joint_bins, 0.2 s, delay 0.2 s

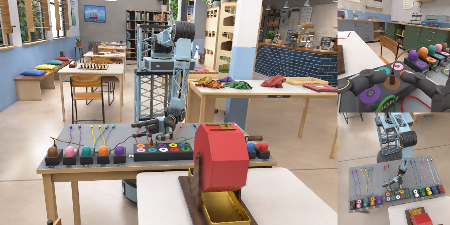R joints 2 74 -3 105 41 -78 91, 792 -239 88, 71 -69 -17, -70 -72 2, 25, tips 0 -25 158, 30 122 159, 0 23 160, -30 121 161. Torso joints 640. Base. Camera 1984 -549 614, -91 29 -31, 30 95 4

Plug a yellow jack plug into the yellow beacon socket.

135 112 140 144 132 136 144 40 128 128 128 128 128 128 128 128 128 128 128 128 128 128 128 128
